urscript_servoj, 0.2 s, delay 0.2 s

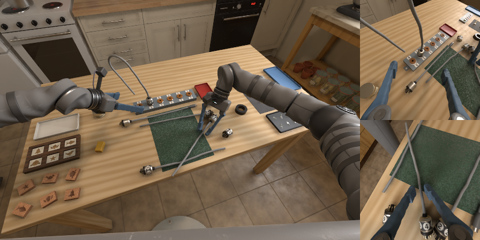R joints 62 33 -73 79 -118 109 -133, 496 -129 22, -38 33 -86, 64 76 0, 24. L joints 79 62 -97 119 -139 45 -156, 574 189 127, 57 -42 -71, -59 -80 -1, 124. Camera 95 -3 619, 61 -3 -79, -4 -100 0
servoj([1.0821, 0.5745, -1.2786, 1.3740, -2.0622, 1.9074, -2.3222]) # right
rq_move(205) # right
servoj([1.3872, 1.0892, -1.6848, 2.0723, -2.4195, 0.7800, -2.7306]) # left
rq_move(0) # left

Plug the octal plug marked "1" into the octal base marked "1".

servoj([1.1460, 0.6189, -1.2667, 1.4323, -2.0447, 1.9822, -2.3206]) # right
